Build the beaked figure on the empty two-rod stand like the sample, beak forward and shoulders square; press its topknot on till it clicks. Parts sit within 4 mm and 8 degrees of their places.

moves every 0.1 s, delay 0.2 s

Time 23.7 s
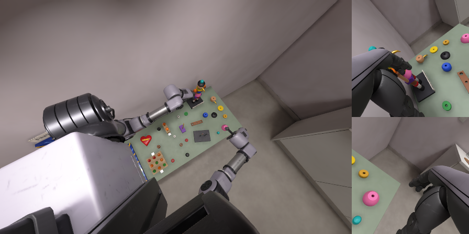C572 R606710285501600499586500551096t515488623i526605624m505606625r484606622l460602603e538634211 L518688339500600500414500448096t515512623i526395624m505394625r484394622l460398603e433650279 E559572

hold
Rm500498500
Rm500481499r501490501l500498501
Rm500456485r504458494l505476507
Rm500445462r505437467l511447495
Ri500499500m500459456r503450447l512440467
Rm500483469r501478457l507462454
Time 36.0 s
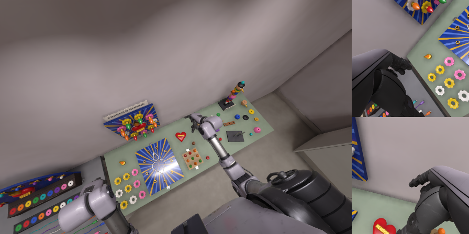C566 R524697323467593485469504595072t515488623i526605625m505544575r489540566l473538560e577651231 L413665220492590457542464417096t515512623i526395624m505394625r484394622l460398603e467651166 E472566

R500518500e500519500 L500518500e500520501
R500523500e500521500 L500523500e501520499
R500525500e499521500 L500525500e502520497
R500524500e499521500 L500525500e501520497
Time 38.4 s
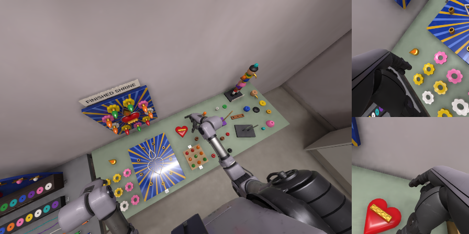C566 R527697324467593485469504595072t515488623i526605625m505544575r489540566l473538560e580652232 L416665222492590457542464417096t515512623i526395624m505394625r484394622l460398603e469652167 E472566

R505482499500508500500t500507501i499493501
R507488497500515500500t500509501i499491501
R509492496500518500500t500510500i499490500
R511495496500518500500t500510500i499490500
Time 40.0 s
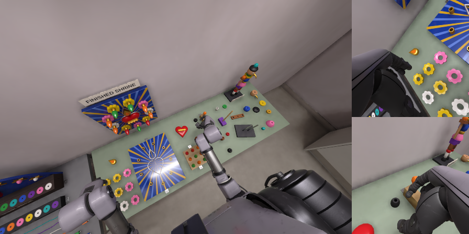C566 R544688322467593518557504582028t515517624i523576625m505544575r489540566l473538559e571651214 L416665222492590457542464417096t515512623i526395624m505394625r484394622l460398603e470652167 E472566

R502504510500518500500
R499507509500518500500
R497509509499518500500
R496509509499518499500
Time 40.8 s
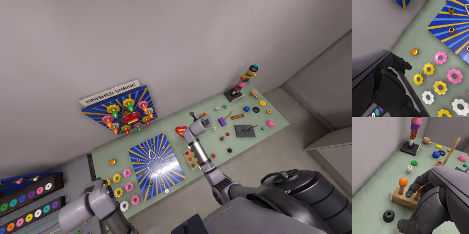C566 R545693330482593532592504539027t515518624i523576625m505544575r489540566l473538559e557652226 L416665222492590457542464417096t515512623i526395624m505394625r484394622l460398603e470652167 E472566

R494509508500518500500
R494510507500518500500
R494510507499518500500
R494510507499518500500
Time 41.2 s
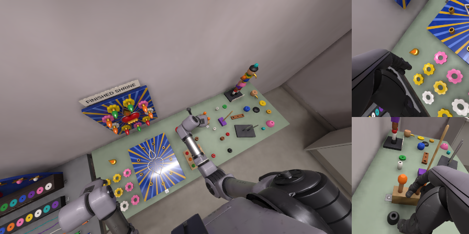C566 R543697334491593536599504513027t515518624i523576625m505544575r489540566l473538559e550652235 L416665222492590457542464417096t515512623i526395624m505394625r484394622l460398603e470652167 E472566

R494510508500518500500
R495510507500518500500
R495510507500519500500
R495510507500518500500
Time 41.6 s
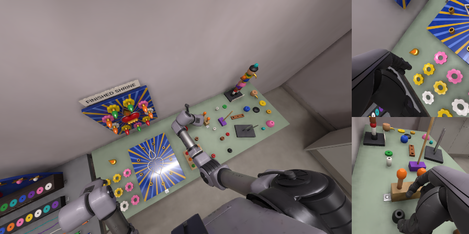C566 R541702337501593537599504486027t515518624i523576625m505544575r489540566l473538559e544649246 L416665222492590457542464417096t515512623i526395624m505394625r484394622l460398603e470652167 E472566

R495511506500517500500
R496511504499517501500
R498506503499511501500
R500502501
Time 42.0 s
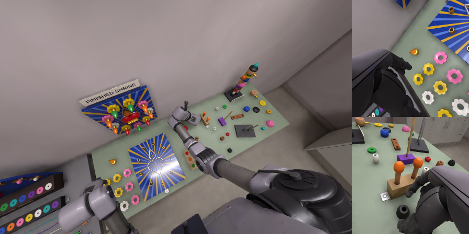C566 R539707340512593536591504459027t515518624i523576625m505544575r489540566l473538559e539645258 L416665222492590457542464417096t515512623i526395624m505394625r484394622l460398603e470652167 E472566

R500501499500500500500
hold
R500501500
R506505498
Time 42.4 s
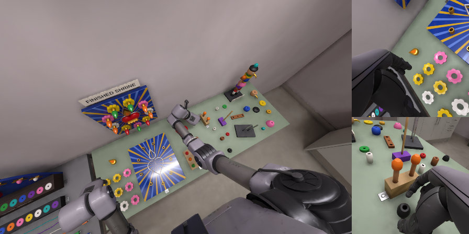C566 R539708340514593535588505453027t515518624i523576625m505544575r489540566l473538559e537643263 L416665222492590457542464417096t515512623i526395624m505394625r484394622l460398603e470652167 E472566

R510510497
R509515497
R504518499
R501519500
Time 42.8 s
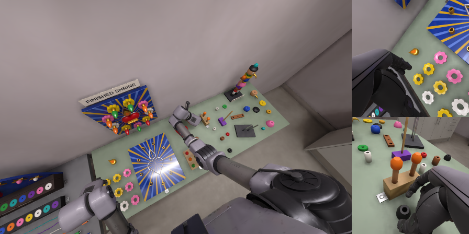C566 R541711339514593535588505453027t515518624i523576625m505544575r489540566l473538559e539644262 L416665222492590457542464417096t515512623i526395624m505394625r484394622l460398603e470652167 E472566

R500517500
R500510500
hold
hold
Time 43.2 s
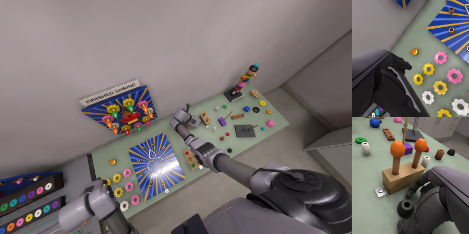C566 R542718339514593535588505453027t515518624i523576625m505544575r489540566l473538559e539643265 L416665222492590457542464417096t515512623i526395624m505394625r484394622l460398603e470652167 E472566

R500501500t500501500i500499500
R500500500t500504500i499496500
hold
R500500500t500504500i499496500
Rt500504500i500496500
Rt500504500i500496500
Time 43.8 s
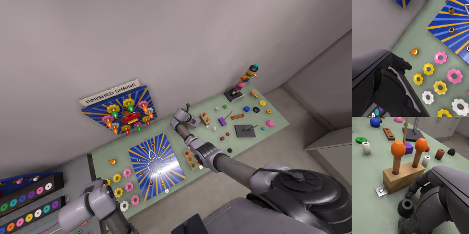C566 R542718339513593535588505453023t515520624i523572625m505544575r489540566l473538559e538643265 L416665222492590457542464417096t515512623i526395624m505394625r484394622l460398603e470652167 E472566

Rt500504500i500496500
Rt500504500i500496500
Rt500504500i500496500
Rt500502500i500498500
Rt500505499i500496499m500500499r500500499
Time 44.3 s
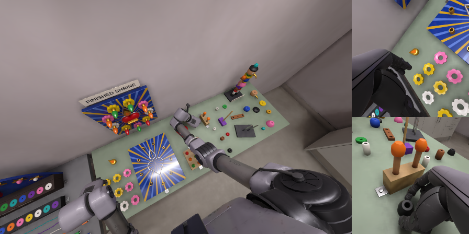C566 R542718339513593535588505453017t515524624i522567625m505544575r489540566l473538559e538643265 L416665222492590457542464417096t515512623i526395624m505394625r484394622l460398603e470652167 E472566

R500499500t500511497i499491497m500500497r500500497l500500498
R500490500500499500500t501515496i499487496
R500479500500497500500t501509498i499492498m500500497r500500497l500500497
R501467499500494500500t502504499i500495499m500500497r500500497
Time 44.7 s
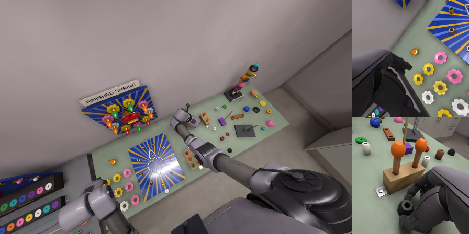C566 R542718339513593535588505453015t515525624i522566625m505544573r489541565l473538559e538643265 L416665222492590457542464417096t515512623i526395624m505394625r484394622l460398603e470652167 E472566

R501459499500490499500t503506499i500494498m500500497l500500498
R502454499500488499500t502508499i499492498m500500497r500500497l500500498
R505454498500488500500t502510498i499491497m500500497l500500498
R515459493500488500500t501511497i499490497m500500497r500501497l500501498
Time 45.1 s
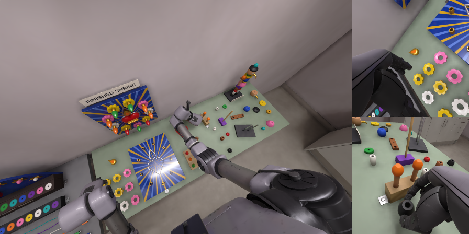C566 R542704339510593536592505462015t515525624i522566625m505544569r489541561l473538556e541646257 L416665222492590457542464417096t515512623i526395624m505394625r484394622l460398603e469652167 E472566

R526467488500488499500t502512497i499488496m500500497r500501497l500501498
R536476483500488499500t502513497i499487496m500500497l500501498
R543483480500488500500r500501498l500501498
R545490479500488500500t502510498i499490497m500501498
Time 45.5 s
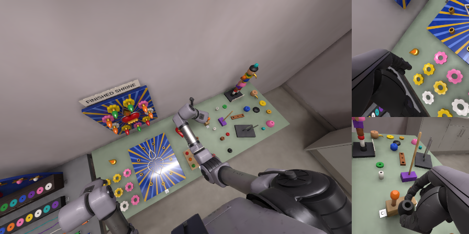C566 R548686336503593537598505479014t514526624i522566625m505544566r488541558l473538553e547650247 L416665222492590457542464417096t515512623i526395624m505394625r484394622l460398603e469652167 E472566

R542494480500488499500t502506499i499494499r500501499l500501499
R534497484500490499500t502505499i499496499m500501500r500500501
R523500489500494500500m500500501l500500501
R512500495500497500500t502505499
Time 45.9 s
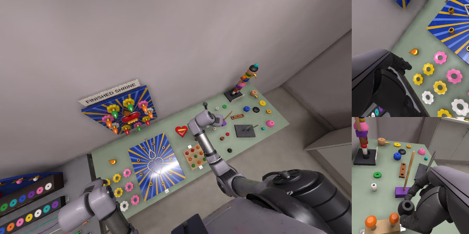C566 R566681327496593537600505498015t514526624i522566625m505545563r488542556l472539551e566653234 L416665222492590457542464417096t515512623i526395624m505394625r484394622l460398603e469652167 E472566

Rm500500501r500500501
R500500500i499494499m500500501
hold
hold
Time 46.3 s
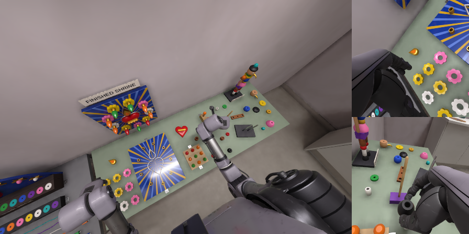C566 R572681324494593537600505504015t516526624i522567625m505545564r488542557l472539552e576652230 L416665222492590457542464417096t515512623i526395624m505394625r484394622l460398603e469652167 E472566

B497498502
B492494507
B487489512
B482485517
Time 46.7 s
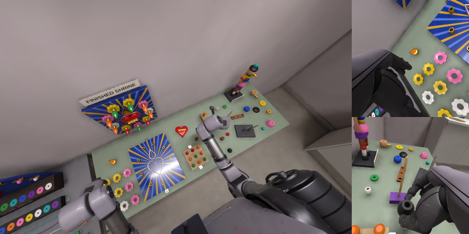C566 R572681324494593537600505504015t516525624i522566626m505545565r488542557l472539552e576652230 L416665222492590457542464417096t515512623i526395624m505394625r484394622l460398603e470652166 E472566

B477481523
B472477527
B468473531
B464470535
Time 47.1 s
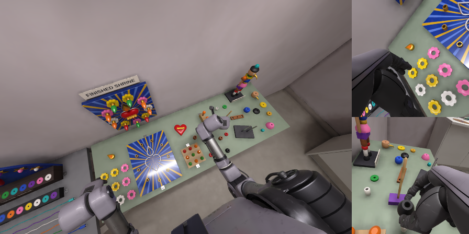C565 R568681326494593537600504504015t516525624i522566626m505545565r488542557l472539552e571652231 L412665223492590457542464417096t515512623i526395624m505394625r484394622l460398603e466652168 E472566

B460466539
B457463542
B454461545
B451458548
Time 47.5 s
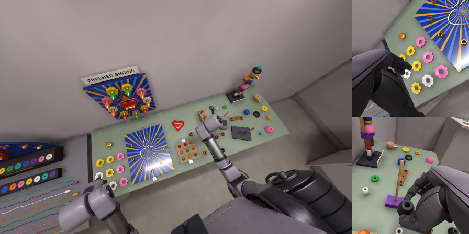C566 R568680324495593536600504504015t516525624i522566626m505545565r488542557l472539552e571652230 L412664221492590457542464417096t515512623i526395624m505394625r484394622l460398603e466651166 E472566

B450456549
B447454552
B447454552
B446453553
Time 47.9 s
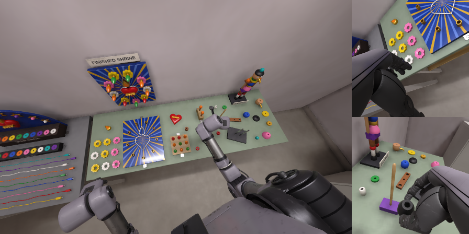C566 R570680324494593536600504506015t516525624i522566626m505545565r488542557l472539552e575651230 L416664218493590457544464418096t515512623i526395624m505394625r484394622l460398603e471650164 E472566

B446453553
Rt500505499 B445452554
B446453553
B448455552
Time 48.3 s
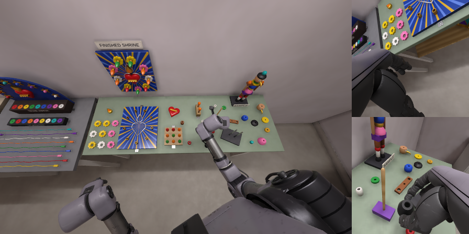C565 R571683324494593536600504506015t516525624i522566626m505545565r488542557l472539552e576655230 L417667218493590457544464418096t515512623i526395624m505394625r484394622l460398603e472654164 E472566

B451458549
B454460546
B456462543
B458464541
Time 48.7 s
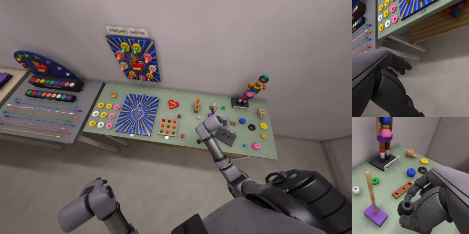C566 R573680326494593536600504506015t515525624i522566626m505545565r488542557l472539552e578652232 L419665220493590457544464418096t515512623i526395624m505394625r484394622l460398603e474651166 E472566

B461467538
B464470535
B470475530
B474478525
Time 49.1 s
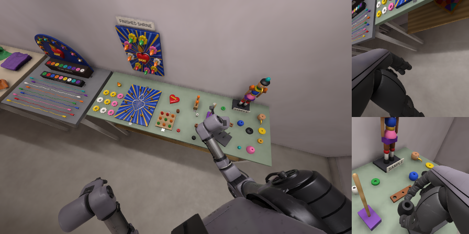C567 R572683321494593536600504505015t515525624i522566626m505545565r488542557l472539552e576655227 L416667217492590457543464417096t515512623i526395624m505394625r484394622l460398603e470654162 E472566

B479482520
B483486516
B488491512
B493495506
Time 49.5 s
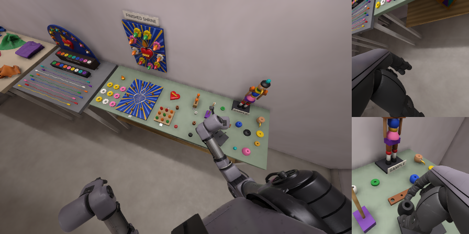C566 R570682323494593536600504505015t515525624i522566626m505545565r488542557l472539552e574653229 L414666219492590457543464417096t515512623i526395624m505394625r484394622l460398603e468652164 E472566

hold
hold
hold
hold
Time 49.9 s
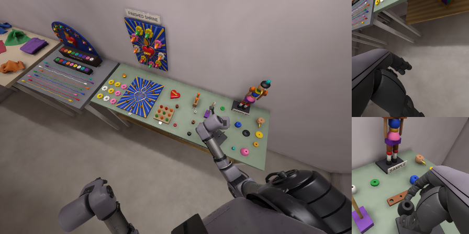C566 R569683328494593536600504505015t515525624i522566626m505545565r488542557l472539552e573655234 L414668224492590457543464417096t515512623i526395624m505394625r484394622l460398603e468654169 E472566

hold
hold
R504497493
R508494484
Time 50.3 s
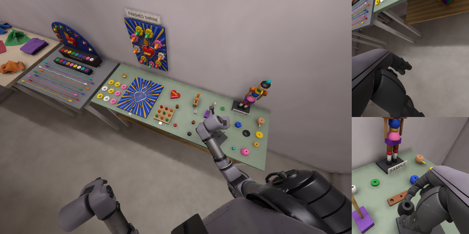C566 R569683328494593536600504505015t515525624i522566626m505545565r488542557l472539552e573655234 L414668224492590457543464417096t515512623i526395624m505394625r484394622l460398603e468654169 E472566

R513493475
R517493469
R518496468
R517501470
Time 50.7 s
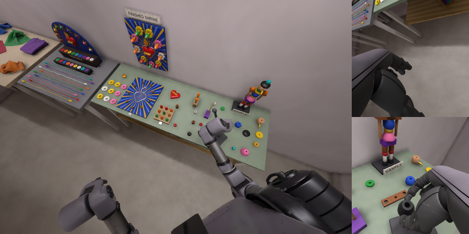C566 R573681321494593537600504505015t515525624i522566626m505545565r488542557l472539552e577654228 L414668224492590457543464417096t515512623i526395624m505394625r484394622l460398603e468654169 E472566

R512507477
R507511487
R503508495
hold
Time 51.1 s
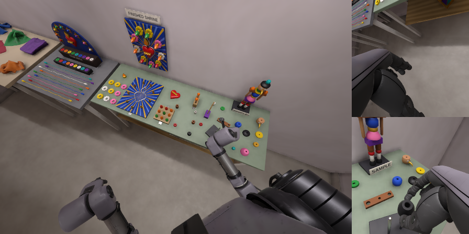C566 R580681309494593537600504505015t515525624i522566626m505545565r488542557l472539552e586649215 L414668224492590457543464417096t515512623i526395624m505394625r484394622l460398603e468654169 E472566

R500500500t502504499i499494498
hold
hold
R500501501
